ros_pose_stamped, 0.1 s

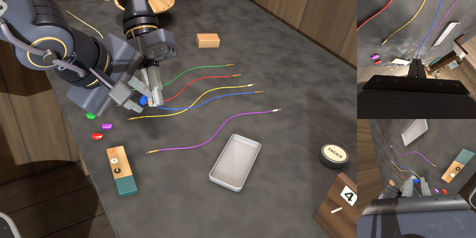R 476 -286 126, 65 6 -76, -75 -13 -65, 19. L 529 -257 81, -24 -70 -67, 55 -67 50, 2. Camera 221 -683 497, 49 57 -66, 79 -61 6
right_pose: {position: {x: 0.4756, y: -0.2862, z: 0.1263}, orientation: {x: -0.712, y: 0.611, z: -0.242, w: 0.248}}
right_gripper: {position: 0.0194}
left_pose: {position: {x: 0.5295, y: -0.2571, z: 0.0815}, orientation: {x: 0.886, y: 0.225, z: -0.223, w: 0.339}}
left_gripper: {position: 0.0016}

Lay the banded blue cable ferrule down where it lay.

right_pose: {position: {x: 0.4621, y: -0.3156, z: 0.1314}, orientation: {x: -0.750, y: 0.581, z: -0.240, w: 0.205}}
right_gripper: {position: 0.0146}
left_pose: {position: {x: 0.5249, y: -0.2560, z: 0.0773}, orientation: {x: 0.908, y: 0.196, z: -0.194, w: 0.315}}
left_gripper: {position: 0.0000}
